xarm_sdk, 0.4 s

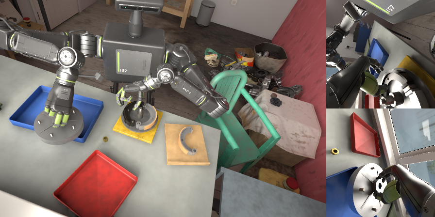R 425 -249 128, 7 -42 -90, 98 18 0, 33, tips 16 22 124, 25 70 126, 6 71 125, -10 43 56, -22 41 51. L 307 -10 86, 44 -23 -87, 37 93 -6, 42, tips 15 -18 124, 24 -75 125, 6 -75 125, -10 -40 67, -21 -39 60. Base. Camera 853 12 733, -64 16 -76, 4 99 16
right.set_servo_cartesian([425.2, -248.5, 128.3, -179.7, 25.3, 100.3])
right.set_gripper_position(296)
right.move_thumb(15.5, 22.0, 124.4)
right.move_index(24.6, 70.3, 125.6)
right.move_middle(5.7, 70.6, 125.2)
right.move_ring(-10.5, 43.1, 55.6)
right.move_little(-21.9, 41.4, 50.7)
left.set_servo_cartesian([306.5, -10.3, 86.2, -176.0, 29.5, 160.4])
left.set_gripper_position(371)
left.move_thumb(15.1, -18.1, 124.1)
left.move_index(23.6, -74.9, 125.1)
left.move_middle(6.0, -75.2, 124.9)
left.move_ring(-10.0, -40.3, 66.6)
left.move_little(-21.4, -39.0, 60.1)
base.move(0.0, 0.0, 0.0)

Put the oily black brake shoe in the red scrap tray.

right.set_servo_cartesian([425.0, -248.1, 130.4, -179.7, 25.4, 100.3])
right.set_gripper_position(166)
right.move_thumb(17.4, 50.0, 115.3)
right.move_index(22.6, 56.7, 122.1)
right.move_middle(5.7, 55.9, 120.1)
right.move_ring(-10.7, 43.5, 55.4)
right.move_little(-21.5, 41.4, 50.7)
left.set_servo_cartesian([307.3, -9.3, 64.8, -176.0, 29.6, 160.4])
left.set_gripper_position(375)
left.move_thumb(15.2, -17.8, 124.1)
left.move_index(23.4, -75.1, 125.0)
left.move_middle(6.0, -75.4, 124.9)
left.move_ring(-10.0, -40.4, 66.6)
left.move_little(-21.2, -39.0, 60.2)
base.move(0.2, 0.0, 0.0)
